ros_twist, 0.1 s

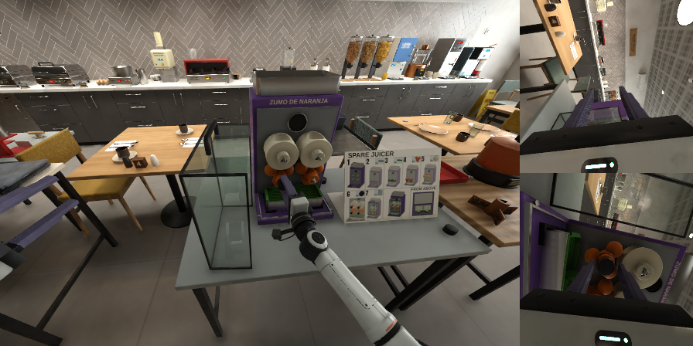R 688 -49 183, 96 26 -1, -1 7 100, 56. L 431 484 343, 99 -11 1, -1 2 100, 61. Base. Head 4 36. Camera 157 6 623, 81 5 -59, 7 -100 0

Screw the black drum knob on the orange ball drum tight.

right_twist: {linear: {x: -0.003, y: -0.002, z: -0.002}, angular: {x: -0.01, y: 0.01, z: -0.23}}
right_gripper: {position: 0.056}
left_twist: {linear: {x: 0.000, y: 0.000, z: 0.000}, angular: {x: 0.00, y: 0.00, z: 0.00}}
left_gripper: {position: 0.062}
cmd_vel: {linear: {x: 0.000, y: 0.000}, angular: {z: 0.00}}
head: {pan: 0.00, tilt: 0.00}
